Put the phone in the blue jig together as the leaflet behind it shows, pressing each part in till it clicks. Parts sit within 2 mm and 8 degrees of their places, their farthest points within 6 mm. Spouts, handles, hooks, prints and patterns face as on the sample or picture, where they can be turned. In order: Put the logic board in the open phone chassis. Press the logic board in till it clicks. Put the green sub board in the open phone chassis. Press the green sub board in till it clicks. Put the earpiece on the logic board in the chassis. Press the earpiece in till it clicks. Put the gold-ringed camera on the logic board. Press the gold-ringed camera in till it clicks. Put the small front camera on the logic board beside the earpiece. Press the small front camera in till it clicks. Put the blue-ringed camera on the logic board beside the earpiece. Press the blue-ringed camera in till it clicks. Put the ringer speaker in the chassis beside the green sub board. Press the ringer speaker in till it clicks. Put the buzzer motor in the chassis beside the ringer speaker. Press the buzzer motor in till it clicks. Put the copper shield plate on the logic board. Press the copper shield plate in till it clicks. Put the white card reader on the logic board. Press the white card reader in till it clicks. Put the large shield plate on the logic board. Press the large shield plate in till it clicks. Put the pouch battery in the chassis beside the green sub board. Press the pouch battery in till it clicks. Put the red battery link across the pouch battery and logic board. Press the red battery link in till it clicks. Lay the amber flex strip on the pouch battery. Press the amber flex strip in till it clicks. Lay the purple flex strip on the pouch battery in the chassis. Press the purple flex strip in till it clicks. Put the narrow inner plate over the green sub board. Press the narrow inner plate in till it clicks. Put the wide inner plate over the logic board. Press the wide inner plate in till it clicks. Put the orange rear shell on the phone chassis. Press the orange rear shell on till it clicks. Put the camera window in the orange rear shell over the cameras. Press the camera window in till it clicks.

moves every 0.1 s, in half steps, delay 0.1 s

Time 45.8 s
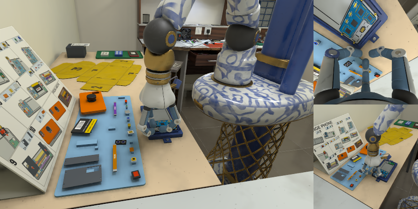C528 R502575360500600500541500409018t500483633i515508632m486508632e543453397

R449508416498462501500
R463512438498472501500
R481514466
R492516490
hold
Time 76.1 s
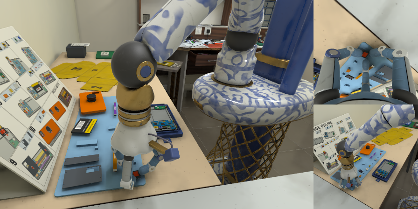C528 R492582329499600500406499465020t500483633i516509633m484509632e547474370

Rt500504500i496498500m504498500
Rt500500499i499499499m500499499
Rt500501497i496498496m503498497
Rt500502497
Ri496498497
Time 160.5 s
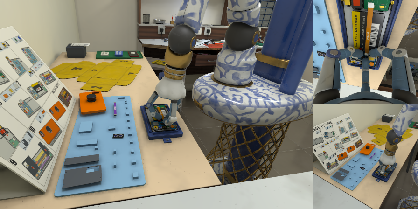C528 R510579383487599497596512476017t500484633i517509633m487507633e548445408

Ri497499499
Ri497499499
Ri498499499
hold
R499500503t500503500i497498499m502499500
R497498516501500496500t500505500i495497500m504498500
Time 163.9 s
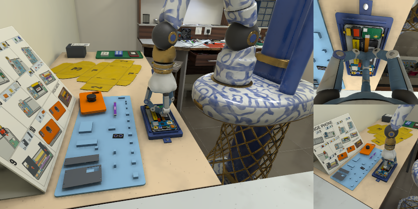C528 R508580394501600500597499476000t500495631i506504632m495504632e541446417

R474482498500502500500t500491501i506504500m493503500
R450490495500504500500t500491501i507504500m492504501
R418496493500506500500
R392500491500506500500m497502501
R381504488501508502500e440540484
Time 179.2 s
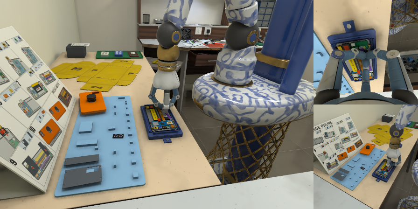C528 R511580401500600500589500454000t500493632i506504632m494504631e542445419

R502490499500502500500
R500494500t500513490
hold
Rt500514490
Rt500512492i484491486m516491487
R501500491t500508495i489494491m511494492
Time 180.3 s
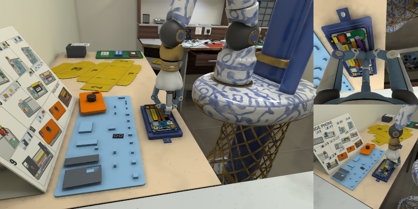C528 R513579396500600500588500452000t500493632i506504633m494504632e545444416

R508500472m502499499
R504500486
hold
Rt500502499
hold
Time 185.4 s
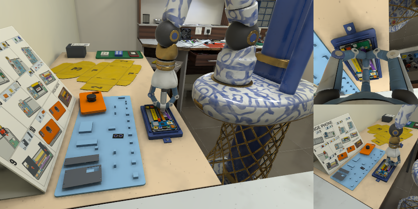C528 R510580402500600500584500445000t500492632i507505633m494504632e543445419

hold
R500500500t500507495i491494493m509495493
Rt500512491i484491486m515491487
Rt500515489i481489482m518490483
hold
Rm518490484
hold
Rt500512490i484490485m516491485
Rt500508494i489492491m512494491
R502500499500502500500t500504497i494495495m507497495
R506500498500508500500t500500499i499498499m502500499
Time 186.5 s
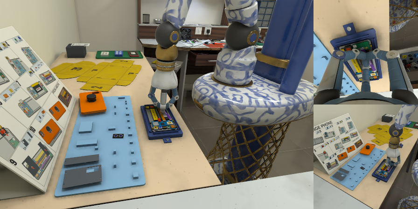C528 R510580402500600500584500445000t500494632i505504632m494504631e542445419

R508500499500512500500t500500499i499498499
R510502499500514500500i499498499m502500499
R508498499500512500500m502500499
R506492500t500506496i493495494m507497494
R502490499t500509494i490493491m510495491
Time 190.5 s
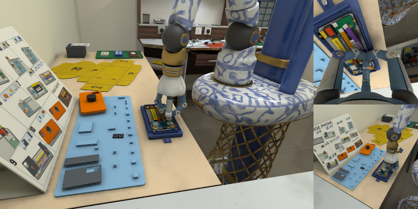C528 R515580389500600500578500437000t500494632i506503632m495504631e544445412

R491500499500512500500t500502498i497499498m502498498
R493500498500512500500t500508494i489495492m510494492
R496494499t500513490i483491485m516490486
R500490500t500514489i482490483m518490484
R500492500t500514489
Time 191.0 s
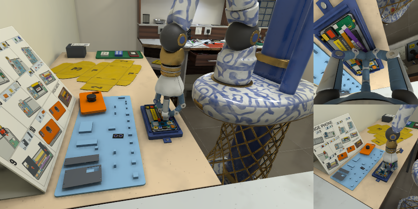C528 R513580389500600500572500430000t500493632i506503632m494504631e544446412

hold
Rt500514490i482489484m518489484
hold
R499500504500496500500
R499498515500488500500t500511491i485492486m515491486
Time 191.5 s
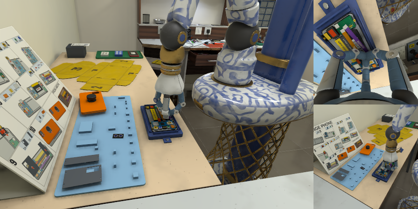C528 R513579389500600500572500431000t500494632i506503632m495504632e545445412

R496498527500480500500t500507494i489495491m510494491
R494498533500474500500t500503497i495498496m505497496
R495500529500476500500t500500499i498500499m501499499
R497500518
Ri498500498
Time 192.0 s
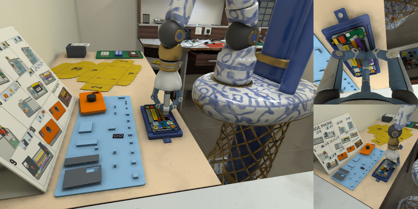C528 R512579396500600500583500445000t500492633i506504632m494504632e544444417

hold
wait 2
R500502500
R500504500
R500504500
R500504500
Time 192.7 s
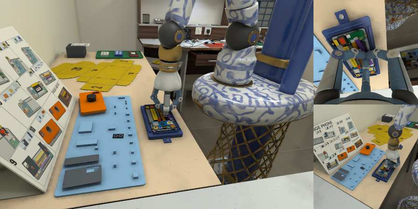C528 R512579396500600500583500445000t500492633i507504632m494504632e544444417

hold
R500502500
R500504500t500502499
hold
Rt500503498i496499498m503498498
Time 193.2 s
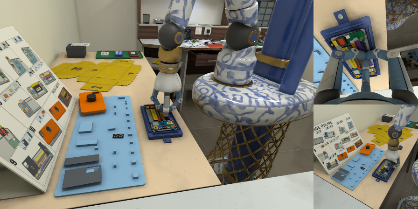C528 R512580396500600500583500445000t500492632i507504632m494504632e543445416

R500500500t500508494i489495492m509494492
Rt500513490i483491485m515491485
Rt500514489i483491483m517490484
Rt500513490m516490485
Rt500512490m516491484
Rt500511490i484492484
Rt500507494i489495490m511494490
R500500500t500503497i494498495m506497495
R499500498500506500500t500499499i499501499m501500499
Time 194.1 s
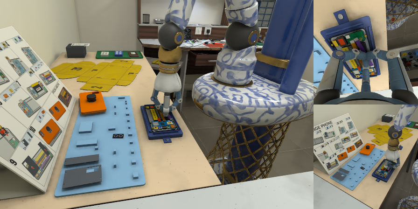C528 R512580396500600500583500445000t500494631i506504631m494504631e543445416

R501500496501520502500t500498500i500502500m499500500
R503500495501530502500
R503500495500532500500
R499502496500524500500t500497501i503503501m497502501
R499506498500512500500t500500501i500501501m499501501
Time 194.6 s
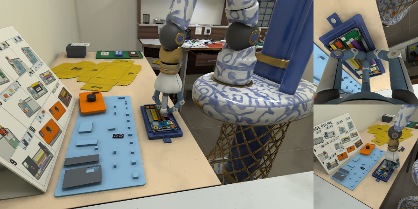C528 R513580395500600500572500430001t500492631i507505631m493505631e544445415

R499508498i500500501m500500501
R500512500
R500516500t500501501i499499501m501499501
R500518500t500502502
R501522502i499498502m497501502
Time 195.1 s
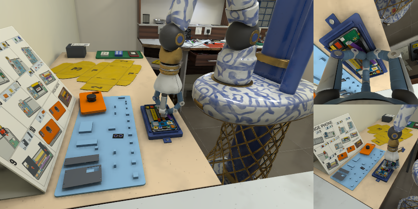C528 R512581395499600500568500427001t500492631i507506631m492505631e543445414

R501526502m497501502
Rt500501502
R502526499t500500503m497502503
hold
Rt500501503i499497503
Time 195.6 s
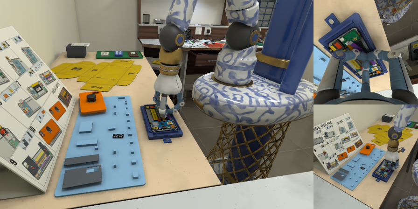C528 R512581395499600499568500427000t500495629i506506630m491505630e543446414

hold
R501512502
R500490500500500500500i502498503
R502480499t500502499i496495497m505497497
R502484499501498502500t500509492i487490488m514491489
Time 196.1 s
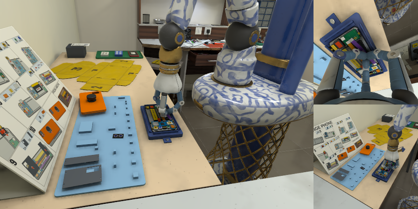C528 R512579395499600499568500426002t500495632i507506633m489507632e544445415

R500492500t500513489i482488483m518489485
Ri484488484
hold
hold
hold
R501490502500504500500t500511492i486489487m514492489
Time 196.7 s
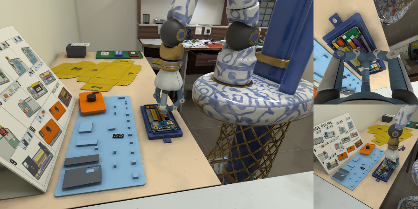C528 R512578395499600500568501427000t500496631i505505631m493504630e546444415

R501480502500510500500t500508494i489492490m511494491
R499482503500520500500t500503496i493495493m507497494
R497490505500532500500t500495500i502500498m499501499
R495496510500554500500t500489502i508504501m494504502
R496496514500576500500t500489502i508504502m494505503
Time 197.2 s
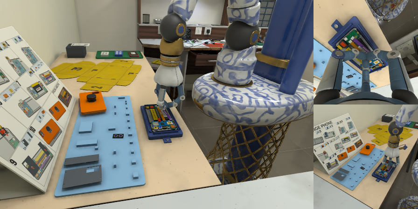C528 R512574396498600500553501415001t500493630i507505631m492505630e549442417

R494496515500592500500t500493501m495503502
R495498516500600500500t500498500m498501501
R495500516500604500500i501500500
R495500516500604500500t500501500i500499500
R495500516500604500500
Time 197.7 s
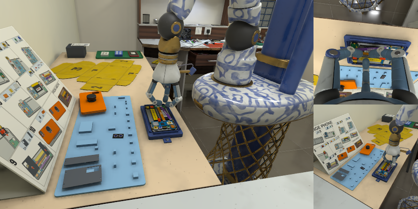C528 R511574400499600501469500405016t500484632i513509633m487508633e551442415

R495502518500604500500
R495504518501604502500t500501500i499499500m501499500e506504479
R493506517501602502500e505506475
R494506515501596502500
R494506515500588500500
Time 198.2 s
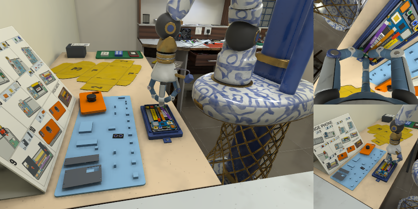C528 R509575404499600501405500470014t500485632i513507632m487508633e552443410

R495506512500570500500
R497508509501550502500
R499510504501526502500
R501512502500508500500
hold
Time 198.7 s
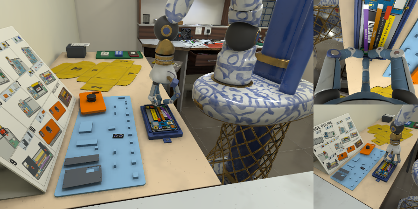C528 R509577407499600502402499517013t500485632i512507632m488507633e551444407

R500504500500500500500
hold
hold
hold
R501500497
R501500496500498500500
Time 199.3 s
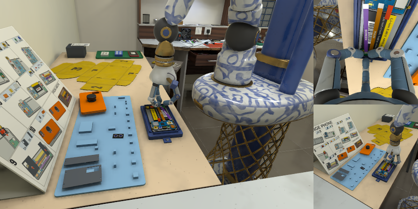C528 R509578407500600502402499518013t500485632i512507632m488507633e550445406

R500502494
R501506496
R500508500
R501510502
R500508500
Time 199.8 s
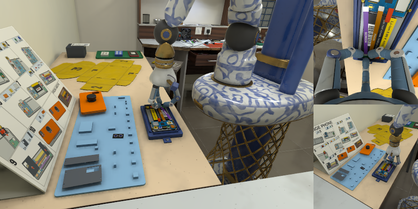C528 R509579406500600502401499517013t500485632i512507632m488507633e549446405

hold
hold
R500502500t500502500i498499500m502498500
Rt500504500i496498500m504497500
Rt500504501m504497500
R501502502t500504501i497498501m505498500
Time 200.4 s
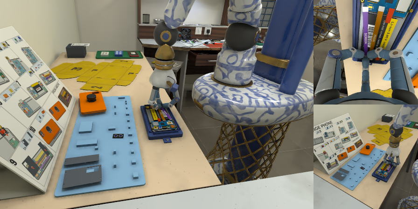C528 R509580406499600501401499517008t500488632i510506632m490506633e548446405

Rt500499500i497498501m500500499
Ri497498501
Ri496498501
R500500500t500502499i501500500m502499499
R500496500i501500500m503499499
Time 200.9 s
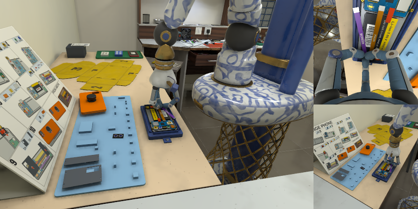C528 R509580406499600501401499517004t500488633i505503632m490506633e548446405

R500492500
R500492500
Rm502499499
R500498500
Rt500505500i497499501m504498500
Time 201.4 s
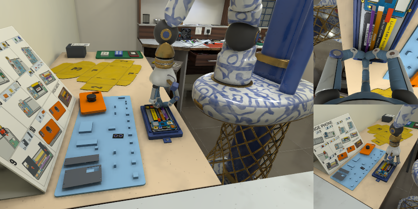C528 R509579406500600502401499517002t500490632i506503632m492505632e549446405

hold
Rt500500499i499500500m501500500
R500494500t500500498i499499498m502499498
R500486500
R500476500501502502500t500503499i497498499m503498498
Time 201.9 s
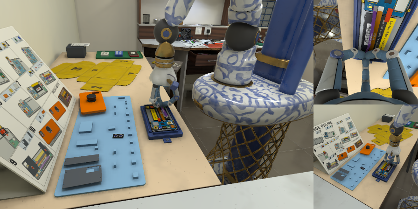C528 R509578406500600501401499517001t500490633i506503632m493504633e550445406

R503472501499506503500
R504480501497510505500
R505492503497512505500
R507498502498516507500
R506502500496518508500
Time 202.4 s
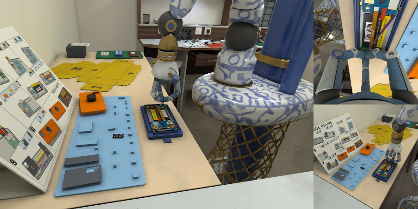C528 R509574406496600500403496524000t500491633i506503633m492504633e555442409

R506508500497512505500
R503514501
R500514500
R500508500
hold
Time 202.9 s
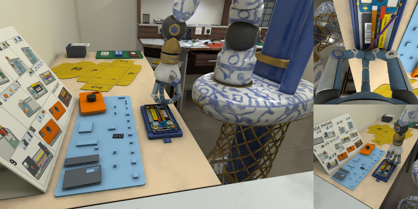C528 R510576406493600499405493531000t500491633i506503633m492504633e555443409

hold
hold
R498500501
hold
R500500500
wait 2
R499488498t500504498i496498497m505498497
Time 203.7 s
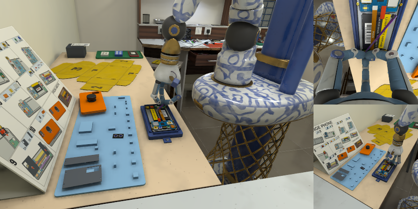C528 R510576406493600499405494531000t500491633i506503633m492504633e554443409

R501478496i498498497
R502476493t500501499i500500499m502499499
R503478489499500498500t500499500i502500500m500500499
R504480480501500496500t500498500i503501500m498501500
R507480470500500494500t500493500i507504500m494504500
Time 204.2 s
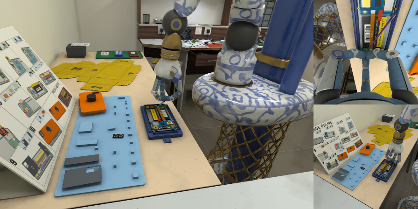C528 R511572405493600499405494531000t500491633i506504633m493504633e559441411

R505480465500500494500t500488500i510506500m490506500
R506480467502500493500t500488500i511506500m489506499
R506484473
R504492480501500496500t500497499m496502500
R501502489
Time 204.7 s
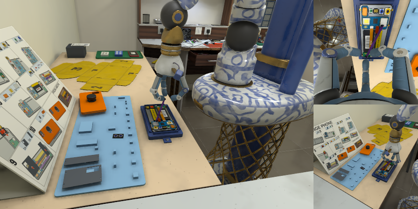C528 R512567396498600500405499531028t500477633i518510633m482510632e562440410

R501510497
R500508500
hold
hold
hold
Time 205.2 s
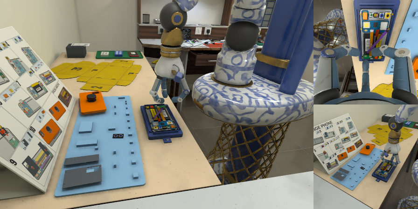C528 R512568395500600500405500531030t500476632i520511633m480511633e561441408

hold
hold
hold
hold
hold
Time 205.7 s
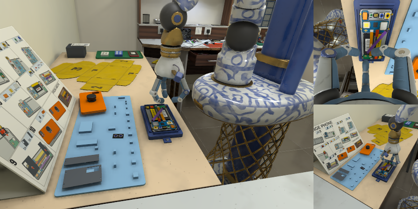C528 R512568395500600500405500531030t500476632i520511633m480511633e561441408

hold
hold
hold
hold
hold
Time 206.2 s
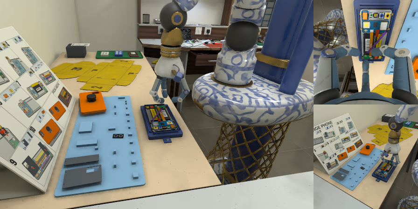C528 R512568395500600500405500531030t500476632i520511633m480511633e561441408

hold
hold
hold
hold
hold
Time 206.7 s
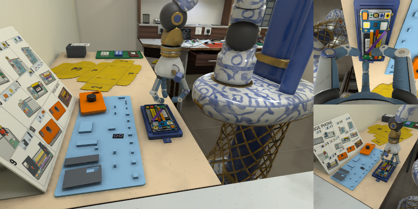C528 R512568395500600500405500531030t500476632i520511633m480511633e561441408

hold
hold
hold
hold
hold
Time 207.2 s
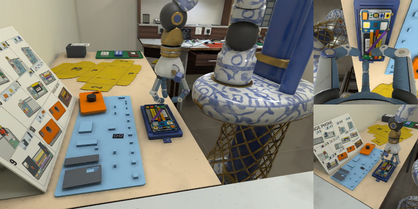C528 R512568395500600500405500531030t500476632i520511633m480511633e561441408

hold
hold
hold
hold
R500490500
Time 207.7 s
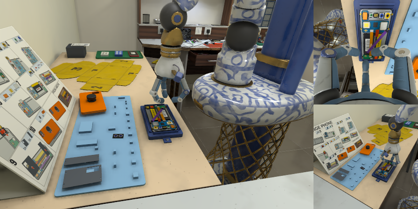C528 R512568395500600500405500531030t500476632i520511633m480511633e561441408

R500474500
R500450500
R500430500
R500420500
R501426502
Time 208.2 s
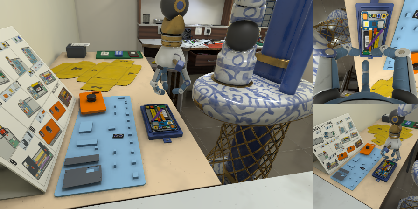C528 R513558395500600500405500531030t500476632i520511633m480511633e566438416

R501458502
R500490500
R499504498
hold
hold
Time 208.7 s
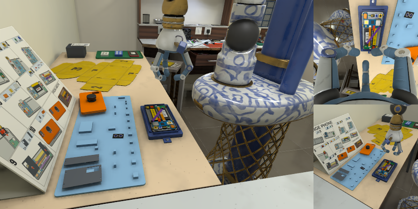C528 R513549395500600500405500531030t500476632i520511633m480511633e569436425

hold
hold
R496522508500518500500t500506500i495498500m504498500
R494548515500538500500
R490580522500558500500i495498500m505498500e472518419
R488602529498570501500t500499500i499499499m501499499e455532399
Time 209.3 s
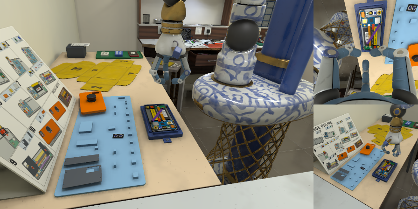C528 R512554396500600500410500543023t500481632i517510633m483510633e568437420

R488596529501564502500t500502498i495497497m505497497e447536414
R491574524501548502500t500501500i499499500m501499500e450532445
R498546513498526501500t500501500i498499500m502499500
R499526504t500504498i495497497m505497497
R500514500t500500501i499500500m501500500
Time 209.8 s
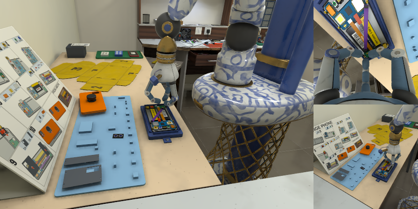C528 R510575402500600500440500580016t500483632i513508632m487508632e555445402

R499508498t500502500i497498499m503498499
Rt500499501i503502502m497502502
Rt500500501
hold
hold
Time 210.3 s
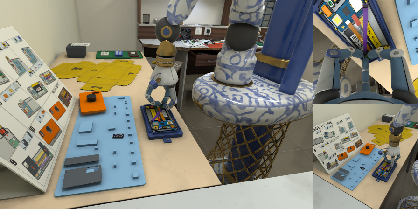C528 R510577402500600499440500580014t500484632i512507632m488507632e554446401

hold
R502504499502500499500
R502508499
R502510499
R500510500
R500506500
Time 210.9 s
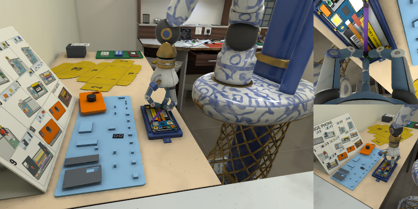C528 R510579402500600500440500580016t500484633i513508632m486508632e553447400

R500502500
hold
Rt500505500i496498501m504498501
hold
Rt500505500i496497500m504497500
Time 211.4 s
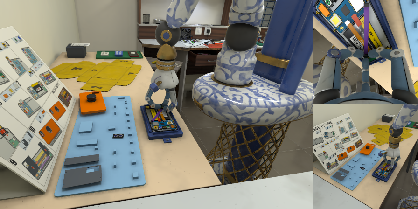C528 R510580402500600500440500580012t500487633i512507633m488507633e552447399

Rt500505500i495497500m505497500
Rt500505500i495497500m505497500
Rt500505500i495497500m505497500
Rt500501499i498499498m502499498
Rt500502497i496498496m503498496
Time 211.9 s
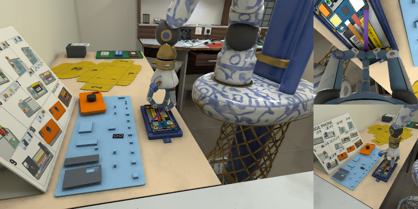C528 R510579402500600500440500580001t500492634i507504634m493505634e552447399

hold
Rt500502498i497498497
hold
R500496500
R500490500
